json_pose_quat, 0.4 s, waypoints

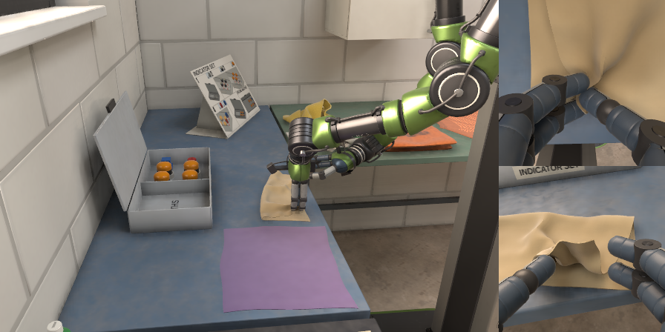R 377 -245 38, 95 -9 -30, -10 -100 0, 40, tips 0 -29 145, 12 28 147, -12 28 147. L 439 -64 25, 0 0 -100, -10 -100 0, 0, tips 0 7 146, 12 -3 147, -12 -3 147. Base. Camera 645 933 594, -7 -91 -41, -100 8 -1
{"right": {"position": [0.377, -0.245, 0.038], "rotation": [0.027, 0.806, -0.040, 0.589], "gripper": 0.040, "thumb": [0.000, -0.029, 0.145], "index": [0.012, 0.028, 0.147], "middle": [-0.012, 0.028, 0.147]}, "left": {"position": [0.439, -0.064, 0.025], "rotation": [0.002, 0.999, -0.050, 0.002], "gripper": 0.000, "thumb": [0.000, 0.007, 0.146], "index": [0.012, -0.003, 0.147], "middle": [-0.012, -0.003, 0.147]}, "base": [0.000, 0.000, 0.000]}

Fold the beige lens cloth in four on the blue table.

{"right": {"position": [0.375, -0.247, 0.038], "rotation": [0.028, 0.808, -0.041, 0.587], "gripper": 0.032, "thumb": [0.000, -0.022, 0.145], "index": [0.012, 0.024, 0.147], "middle": [-0.012, 0.023, 0.147]}, "left": {"position": [0.438, -0.064, 0.025], "thumb": [0.000, -0.021, 0.129], "index": [0.012, 0.019, 0.135], "middle": [-0.012, 0.019, 0.135]}}
